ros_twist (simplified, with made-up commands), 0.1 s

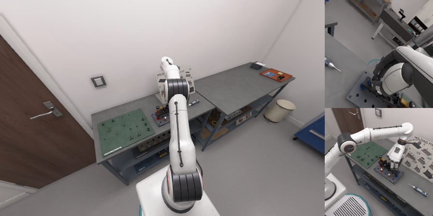R 568 -320 159, 0 0 -100, -99 -11 0, 19, tips 22 46 177, 34 86 178, 9 87 178, -15 61 79, -31 60 72. Base. Head -28 45. Camera 15 116 745, 63 -34 -70, -47 -88 0

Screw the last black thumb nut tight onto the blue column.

twist: {linear: {x: 0.000, y: 0.000, z: 0.000}, angular: {x: 0.00, y: 0.00, z: 0.00}}
gripper: {position: 0.018}
thumb: {thumb_x: -0.001, thumb_y: -0.034, thumb_z: 0.000}
index: {index_x: 0.000, index_y: 0.018, index_z: -0.001}
middle: {middle_x: 0.000, middle_y: 0.019, middle_z: -0.001}
ring: {ring_x: 0.000, ring_y: 0.000, ring_z: 0.000}
little: {little_x: 0.000, little_y: 0.000, little_z: 0.000}
cmd_vel: {linear: {x: 0.000, y: 0.000}, angular: {z: 0.00}}
head: {pan: 0.00, tilt: 0.00}
